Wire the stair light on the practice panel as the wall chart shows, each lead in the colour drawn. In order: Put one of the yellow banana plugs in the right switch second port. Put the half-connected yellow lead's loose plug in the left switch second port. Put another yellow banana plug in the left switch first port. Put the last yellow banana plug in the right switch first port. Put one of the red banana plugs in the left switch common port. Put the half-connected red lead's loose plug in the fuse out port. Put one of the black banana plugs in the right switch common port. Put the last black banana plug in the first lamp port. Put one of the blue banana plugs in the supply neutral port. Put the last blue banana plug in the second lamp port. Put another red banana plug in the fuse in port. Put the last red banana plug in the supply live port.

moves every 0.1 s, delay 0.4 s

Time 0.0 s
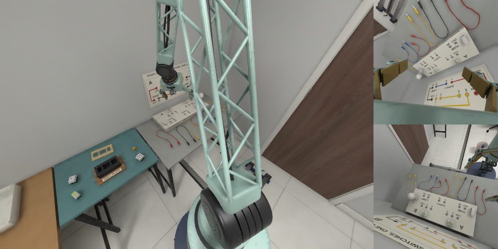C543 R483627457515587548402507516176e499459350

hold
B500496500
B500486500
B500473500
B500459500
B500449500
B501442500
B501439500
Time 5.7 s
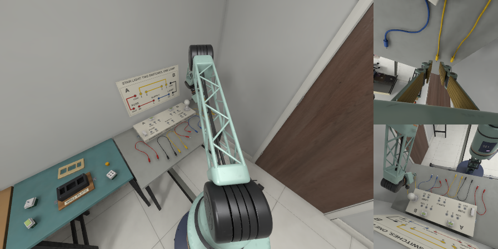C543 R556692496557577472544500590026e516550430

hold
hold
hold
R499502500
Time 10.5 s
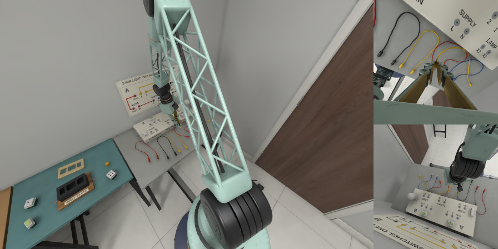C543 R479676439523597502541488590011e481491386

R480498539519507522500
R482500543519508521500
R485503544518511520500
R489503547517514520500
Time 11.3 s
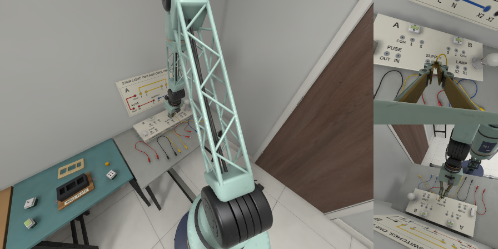C543 R464674466478586545575486564011e494488388

R497513535509507508500
R498511523505504504500
R499509513
R499506506
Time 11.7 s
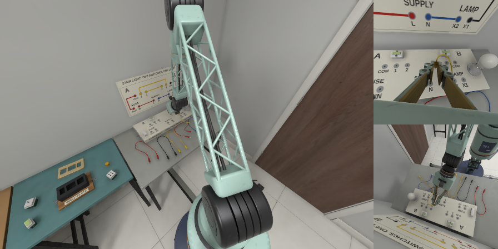C544 R461677485470570565590498544011e495501400

hold
hold
hold
R500501500
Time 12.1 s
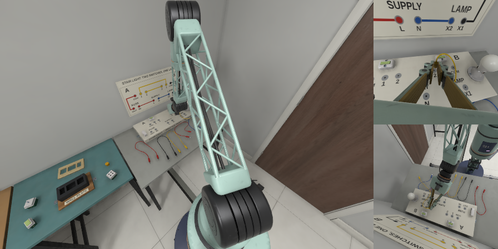C543 R461681494469565570592500540011e494511407

hold
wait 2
R500501500
R500503499501500501500
R499505499501500502500
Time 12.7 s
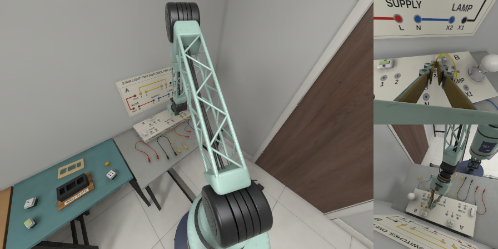C543 R460682494470564570592500540011e493513408

R499506498
R499506499
R499506499
R499506500
R500506500
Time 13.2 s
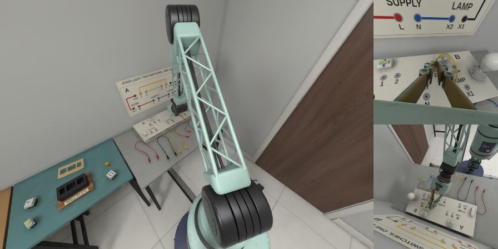C543 R460683493469563571592501539011e493514409

R500506500
R500507500
R500507500
R500508500
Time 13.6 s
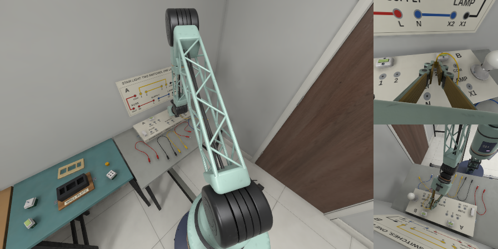C544 R460686493469563571592501540011e493516410

R500508500
R500509500
R500510500499500500500
R500512500
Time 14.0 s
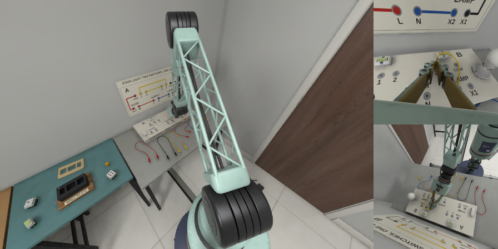C543 R460688493468563571592501540011e492519412

R500513499
R500513499
R500515499
R500516500
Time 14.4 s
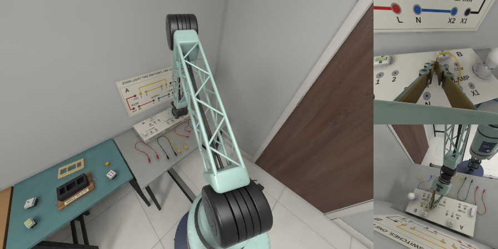C543 R460689494468562572592502540011e492520413

R500501501500500500500
R500501500498500500500
hold
hold
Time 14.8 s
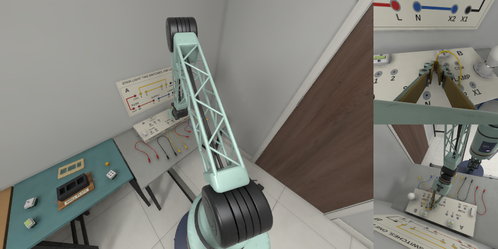C543 R460691494468561573592501540011e492523414

hold
hold
R500501500498500500500
R500500500498500500500
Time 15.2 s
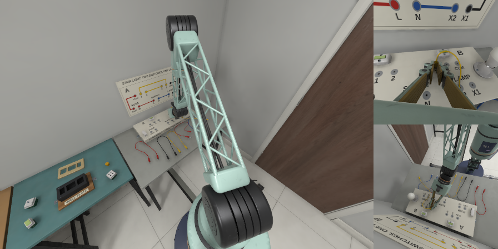C543 R460691493468563571592502540011e492521413

R500499500
hold
hold
R500499500500500500515
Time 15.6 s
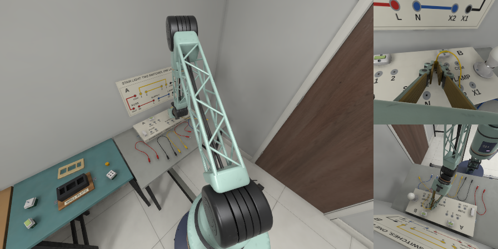C543 R460691493468563571592502540011e492522413

hold
hold
hold
hold
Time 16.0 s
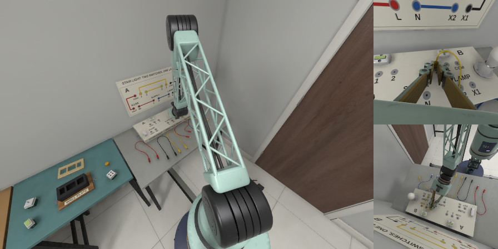C544 R460691493468563571592502540011e493521413

hold
R504496495499499499500
R511488488498498497500
R521480483496494492500
R528478484493489485500
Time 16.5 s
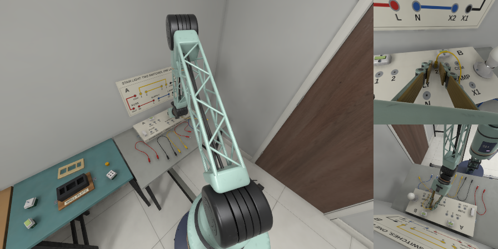C543 R460690493468563571592502540026e493521413

R534480488491486481500
R536483491490485479500
R539486494489485479522
R541487497488486478500
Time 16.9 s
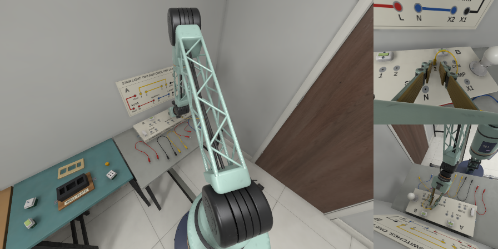C543 R464686489469566568590498543026e496514410

R539489498488491481500
R529492499490496486500
R520496500493500490500
R515496502496501493500
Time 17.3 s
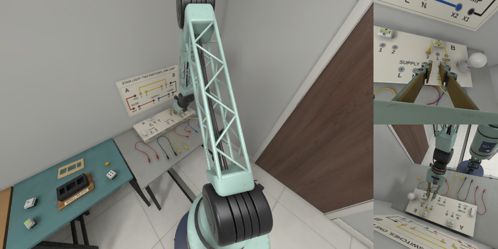C544 R480679485478583551574480564026e507497399

hold
hold
hold
hold
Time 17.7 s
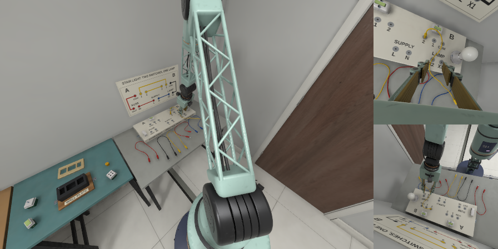C544 R491676484489591541566476571048e509494397

R501499502
hold
hold
R515498502497501495500
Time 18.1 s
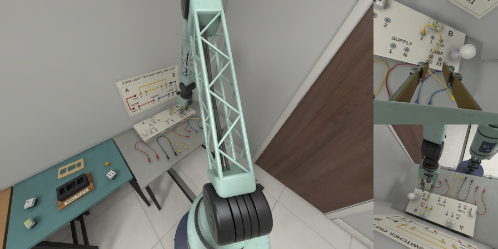C544 R493676484492592539566475571048e509494397

R530496503493501490500
R539496504490498484500
R540496504488494480500
R539496505487490478500
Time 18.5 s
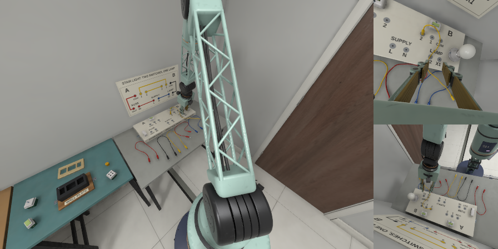C543 R493675484492592539566475571048e509494397

R536497504487487478500
R532500504486486479500
R530502504486487479500
R530503503485488479500
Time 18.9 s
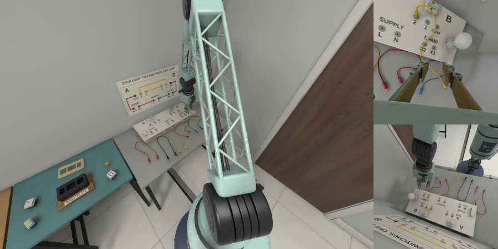C543 R506674486508596528558473576048e510495398

R531505503484488480500
R532508504483488480500
R533510504483490481500
R530515502488494486500
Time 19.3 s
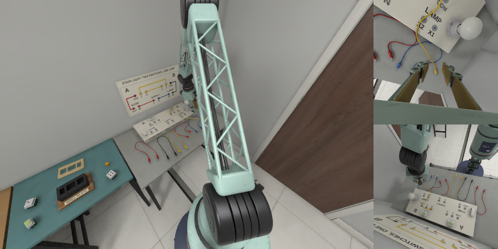C544 R520673487530595512535477591048e507502403

R527517501493498491500
R519514500497500495500
R510511500
R503506500
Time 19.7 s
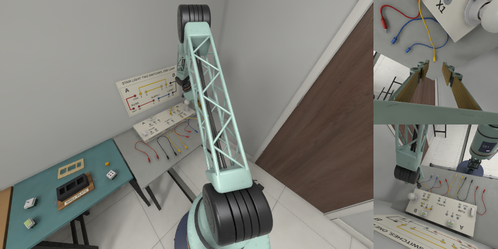C543 R533676488551586497516494599048e504516413

R501503500500500499500
R500502500
hold
hold
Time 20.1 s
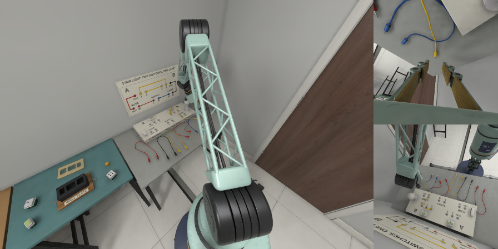C544 R541682489557581492514500599048e505525418

hold
R503511499500499500478
R506521497500498500500
R507527496500497500500
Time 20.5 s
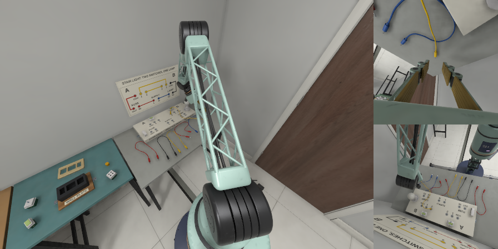C543 R541683489558581492514500599048e505526419

R506523496501496500500
R504521497501496500500
R503520498
R502518499500498501500
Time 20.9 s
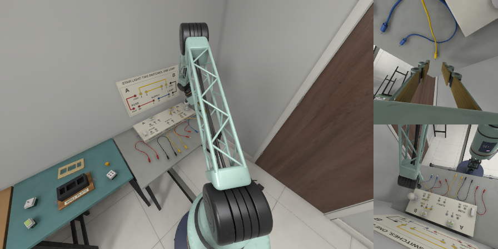C543 R542687488558581492513500599039e505528420

R501516499500499501500
R500510500
R500504500
R500502500501500500490
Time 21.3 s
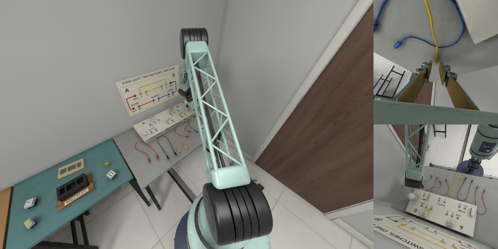C544 R544696487559581495509500600026e506533422

R501502500500500500490
R500502500500500500474
hold
hold
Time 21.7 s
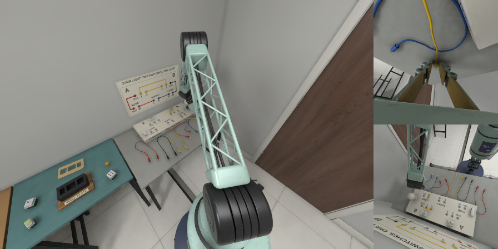C543 R544700487558581496508500600026e506535423

hold
hold
hold
hold
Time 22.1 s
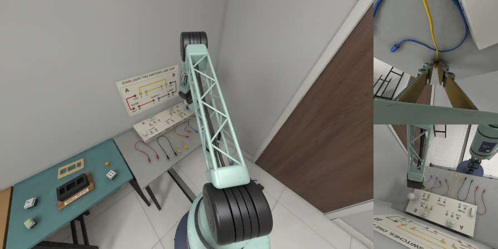C543 R544700487559581496508500600016e505536423

hold
R490495490499498500500
R478489478497496500500
R466483465496494499500
R459482459494494498500
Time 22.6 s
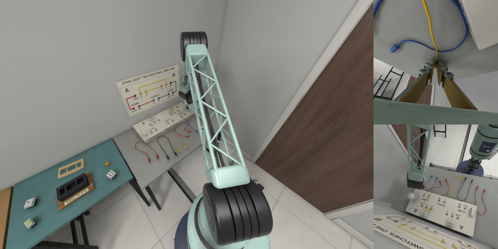C543 R544700487559581496508500600011e505535423

R455483454493493498500
R454484454493493498500
R453486454493492498500
R452488456493493500500
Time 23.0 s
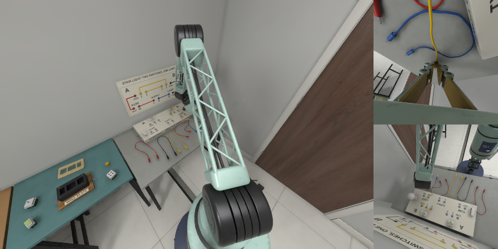C544 R534696477559581498501502600011e499529419

R450486459498499507500
R450483464504506515500
R453481471508512521500
R458483478509515524500
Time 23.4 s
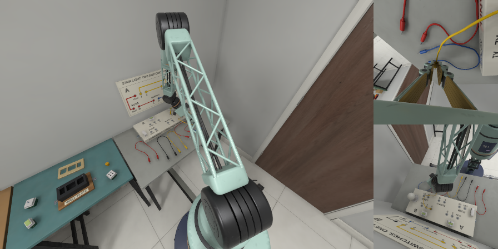C544 R515690458562579500488509599011e483519409

R463486485509517524500
R466487490509517524500
R467488494509518523500
R468488496509518523500
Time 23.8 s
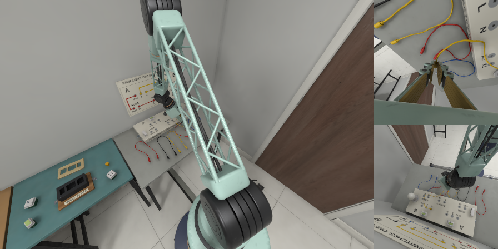C543 R495683445547588504494498600011e476505396

R466490498510515524500
R464490501512512525500
R460492504513508526500
R458494507513506525500
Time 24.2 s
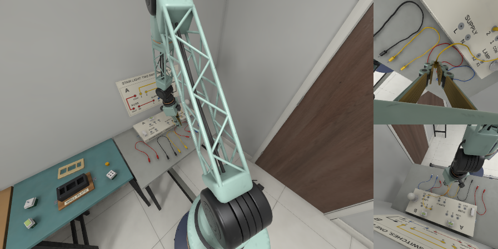C543 R481678440520597510521486597011e483491386

R460498511513508524500
R465502513513513523500
R470499520511517523500
R473500523509518522500
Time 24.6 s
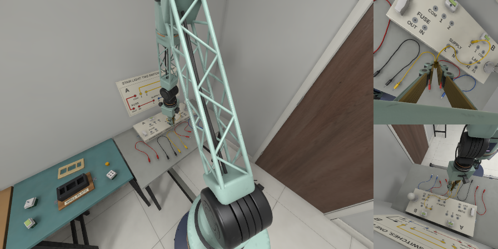C543 R466674442491596525540480589011e488483381

R473503527509519521500
R474505529510519520500
R473507532512520520500
R474510534513519519500
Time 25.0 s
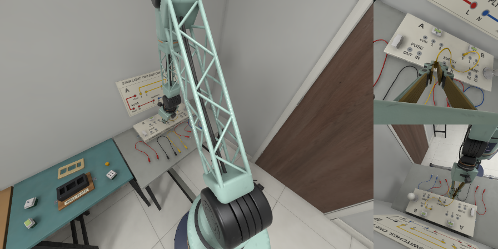C543 R452674448471585544563482575011e487486384

R477513532512514514500
R482515528509509509500
R488512519505504505500
R494511511
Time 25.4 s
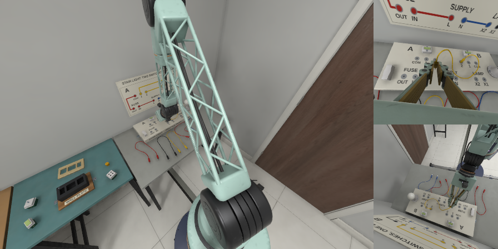C543 R441676460464570562584495554011e479498392

R498507505
R500504503501500500500
hold
hold
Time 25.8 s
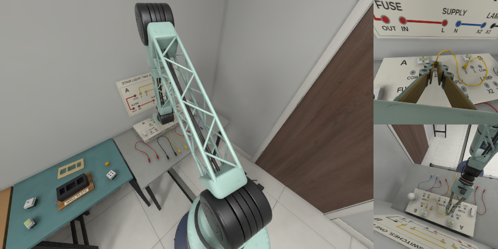C544 R434681469464559572590500544011e469513399

hold
hold
R500501500
R500504500500500501500
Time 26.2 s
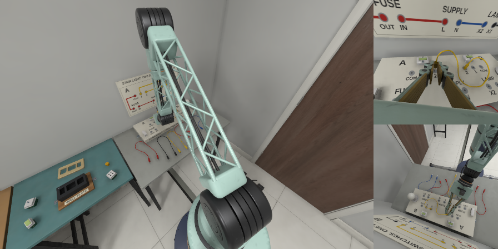C543 R434683470464558573590500544011e468516401

R500506501499500502500
R500506501
R501506500
R500506499
R500506500
R500506500
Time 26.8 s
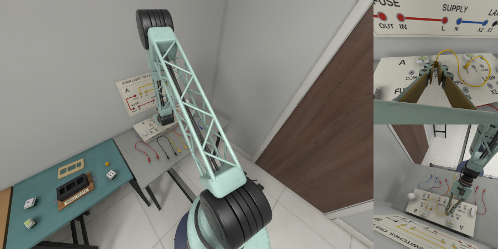C543 R434684471464558573590501544011e468517402

R500506500
R500507500
R500507500
R500507500
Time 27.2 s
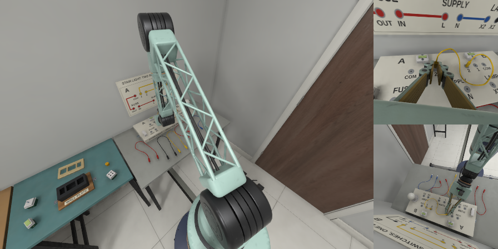C544 R434687471463558572590502544011e468519403

R500507500
R500509500
R500510500
R500510500
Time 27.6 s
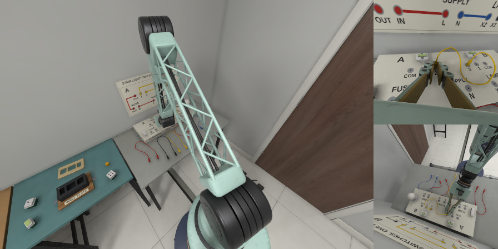C543 R434689471463558573590502544011e468522404

R500511500
R500513500
R500515500
R500501501499500500500
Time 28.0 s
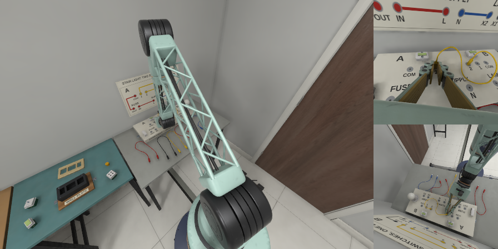C543 R434691471463557573590502544011e467525406

R500501500498500500500
hold
hold
hold
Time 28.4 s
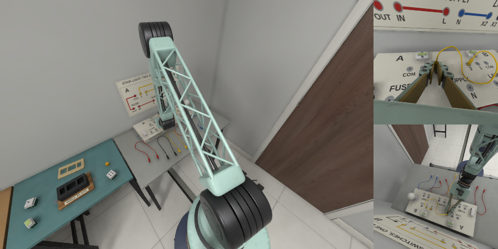C543 R434691471463556574590501544011e466526407

hold
R500500500498500499500
R500499500
hold
